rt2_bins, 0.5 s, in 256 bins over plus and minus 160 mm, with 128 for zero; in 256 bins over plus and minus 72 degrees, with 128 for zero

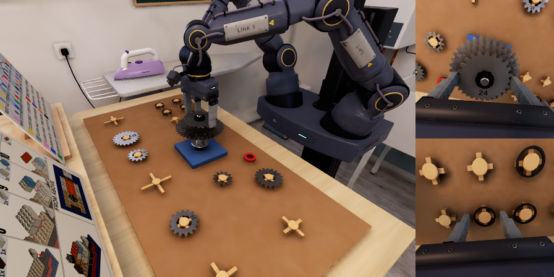R 447 -284 35, 0 0 -100, 1 -100 0, 56. L 555 -61 146, -1 0 -100, 15 -99 0, 99. Base. Camera 879 460 482, -46 -68 -56, -83 56 0

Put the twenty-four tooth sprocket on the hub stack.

0 128 128 128 128 128 128 126 128 128 121 128 128 128 48 128 128 128
